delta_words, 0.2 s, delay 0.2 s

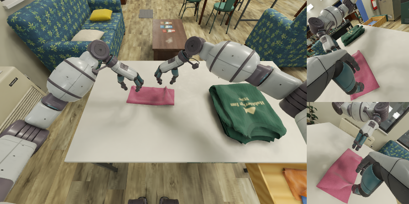R 78 537 528, -2 100 -1, -100 -2 9, 45, tips 21 25 153, 30 91 155, 6 91 155. L -127 531 470, 2 100 1, -100 2 7, 46, tips 21 -25 153, 30 -91 154, 6 -91 154. Base. Head 0 55. Camera 1426, 0 82 57, 100 0 0

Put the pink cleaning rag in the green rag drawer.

R left 27 down 5 away 4 cw 1 open 1t500500500i500500500m500500500 L right 39 down 5 near 23 tipnear 1 cw 1 tipright 1 open 1t500500500i500500500m500500500 B500500500 E500499
